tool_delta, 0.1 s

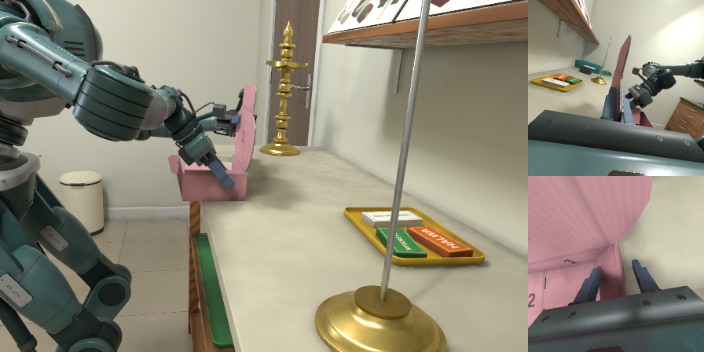R -70 243 892, 62 76 18, 22 5 -97, 56. L -52 135 1075, 19 -17 -97, -98 -9 -18, 2. Base. Camera 1096, 1 25 97, 100 -6 0

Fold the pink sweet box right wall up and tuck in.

R494513514494497499498 L486497500500497497498 B500500500
